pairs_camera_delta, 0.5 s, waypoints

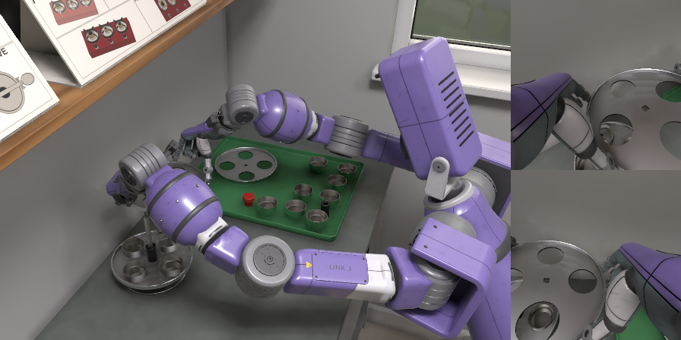R -158 -3 1317, -22 92 32, -73 -38 57, 74, tips 12 -14 120, 15 105 124, 6 44 74, -10 40 66. L -252 72 1211, 19 62 77, 86 28 -43, 74, tips 16 14 122, 15 -106 123, 6 -44 74, -10 -40 66. Base. Camera 952, 0 -82 -57

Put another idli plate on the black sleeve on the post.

R: position x=-8 y=+11 z=-16 rotation rx=-0.3 ry=-1.1 rz=-0.3 grip=-15 thumb thumb_x=+7 thumb_y=+6 thumb_z=+2 index index_x=+6 index_y=-14 index_z=+4 middle middle_x=+0 middle_y=+0 middle_z=+0 ring ring_x=+0 ring_y=+1 ring_z=+0 | L: position x=-2 y=+2 z=-6 rotation rx=+0.2 ry=+0.7 rz=+0.7 grip=-15 thumb thumb_x=+5 thumb_y=-15 thumb_z=+4 index index_x=+5 index_y=+14 index_z=+4 middle middle_x=+0 middle_y=+0 middle_z=+0 ring ring_x=+0 ring_y=+0 ring_z=+0 | base forward=+0 left=+0 turn_left=+0.0
